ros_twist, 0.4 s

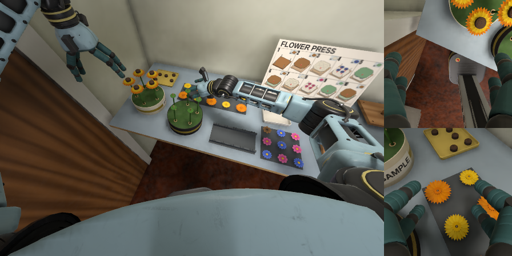R 630 -88 80, 65 52 -55, 62 -79 -2, 66, tips 19 -41 131, 19 41 131, -19 41 131, -19 -41 131. L 531 232 280, 0 0 -100, 0 -100 0, 112, tips 19 66 131, 19 -66 131, -19 -66 131, -19 66 131. Base. Camera 121 -10 551, 50 -7 -86, -14 -99 0

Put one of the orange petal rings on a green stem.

right_twist: {linear: {x: 0.058, y: 0.090, z: -0.019}, angular: {x: -0.23, y: 0.28, z: -0.08}}
right_gripper: {position: 0.066}
right_thumb: {thumb_x: 0.000, thumb_y: 0.000, thumb_z: 0.000}
right_index: {index_x: 0.000, index_y: 0.000, index_z: 0.000}
right_middle: {middle_x: 0.000, middle_y: 0.000, middle_z: 0.000}
right_ring: {ring_x: 0.000, ring_y: 0.000, ring_z: 0.000}
left_twist: {linear: {x: 0.000, y: 0.002, z: 0.000}, angular: {x: 0.00, y: 0.00, z: 0.00}}
left_gripper: {position: 0.112}
left_thumb: {thumb_x: 0.000, thumb_y: 0.000, thumb_z: 0.000}
left_index: {index_x: 0.000, index_y: 0.000, index_z: 0.000}
left_middle: {middle_x: 0.000, middle_y: 0.000, middle_z: 0.000}
left_ring: {ring_x: 0.000, ring_y: 0.000, ring_z: 0.000}
cmd_vel: {linear: {x: 0.000, y: 0.000}, angular: {z: 0.000}}
